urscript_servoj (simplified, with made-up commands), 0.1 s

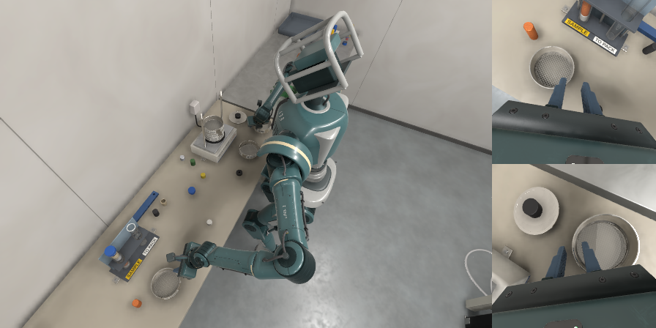R joints 57 51 -100 129 -152 98 136, 336 -250 32, 34 -38 -86, -76 -65 -1, 30. L joints 76 119 -113 114 -121 23 33, 270 587 91, 53 19 -82, 33 -94 -1, 30. Torso joints 394. Base. Camera -27 731 1085, 22 -55 -81, -90 -43 4
right: servoj([0.9927, 0.8901, -1.7505, 2.2525, -2.6487, 1.7165, 2.3679])
right: rq_move(184)
left: servoj([1.3265, 2.0841, -1.9672, 1.9860, -2.1121, 0.4088, 0.5721])
left: rq_move(186)
set_torso([0.394])
set_base([0.000, 0.000, 0.0000])

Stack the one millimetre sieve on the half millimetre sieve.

right: rq_move(254)
